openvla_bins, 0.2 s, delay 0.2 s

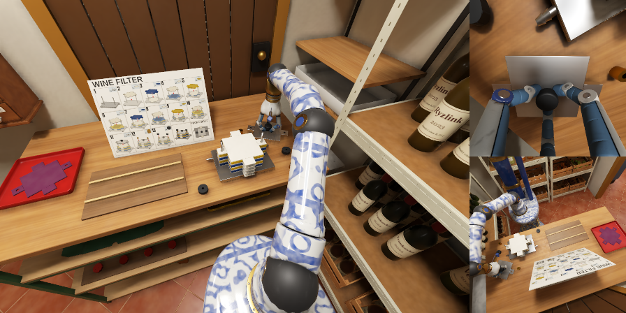R 153 -133 880, -1 67 75, -75 -50 44, 21, tips 0 -20 145, 15 8 145, -16 9 145. Base. Camera 593, 0 -67 -74

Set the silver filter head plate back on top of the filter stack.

126 107 101 128 118 117 12 128 128 128 128 128 128 128 128 128 128 128 128
